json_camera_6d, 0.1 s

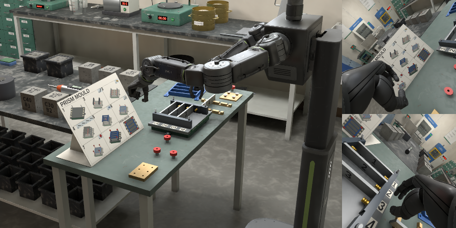R 130 -88 2403, 0 90 43, -88 -20 42, 23, tips 12 22 104, 20 57 106, 5 57 105, -8 34 55, -18 33 50. L -123 -51 1909, 1 91 42, 72 28 -63, 11, tips 14 -23 91, 14 -56 92, 6 -37 62, -8 -34 56, -18 -33 50. Base. Camera 1815, -1 -91 -41
{"right": {"position": [0.130, -0.088, 2.403], "rotation": [-0.469, 0.375, -0.800, -0.883, -0.203, 0.423], "gripper": 0.023, "thumb": [0.012, 0.022, 0.104], "index": [0.020, 0.057, 0.106], "middle": [0.005, 0.057, 0.105], "ring": [-0.008, 0.034, 0.055], "little": [-0.018, 0.033, 0.050]}, "left": {"position": [-0.123, -0.051, 1.909], "rotation": [0.689, -0.308, 0.656, 0.725, 0.279, -0.630], "gripper": 0.011, "thumb": [0.014, -0.023, 0.091], "index": [0.014, -0.056, 0.092], "middle": [0.006, -0.037, 0.062], "ring": [-0.008, -0.034, 0.056], "little": [-0.018, -0.033, 0.050]}, "base": [0.000, 0.000, 0.000]}

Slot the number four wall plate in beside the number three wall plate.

{"right": {"position": [0.165, -0.104, 2.458], "rotation": [-0.477, 0.372, -0.796, -0.879, -0.195, 0.435], "gripper": 0.022, "thumb": [0.012, 0.021, 0.104], "index": [0.020, 0.057, 0.106], "middle": [0.005, 0.056, 0.105], "ring": [-0.008, 0.034, 0.055], "little": [-0.018, 0.033, 0.049]}, "left": {"position": [-0.123, -0.051, 1.908], "rotation": [0.689, -0.307, 0.656, 0.725, 0.279, -0.630], "gripper": 0.011, "thumb": [0.014, -0.023, 0.091], "index": [0.014, -0.057, 0.092], "middle": [0.006, -0.037, 0.062], "ring": [-0.008, -0.034, 0.055], "little": [-0.018, -0.033, 0.050]}, "base": [0.000, 0.000, 0.000]}
